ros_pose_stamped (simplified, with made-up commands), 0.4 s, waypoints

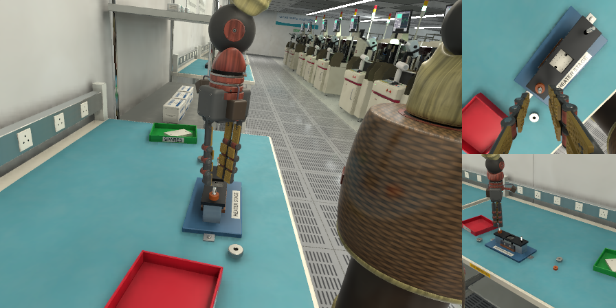R 449 251 979, 0 1 -100, -46 -89 -1, 35. Camera 228 767 1257, 33 -86 -38, -91 -39 11
pose: {position: {x: 0.4492, y: 0.2508, z: 0.9786}, orientation: {x: -0.972, y: 0.236, z: 0.003, w: 0.007}}
gripper: {position: 0.0345}

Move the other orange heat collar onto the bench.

pose: {position: {x: 0.4507, y: 0.2480, z: 0.9754}, orientation: {x: -0.970, y: 0.242, z: -0.001, w: 0.004}}
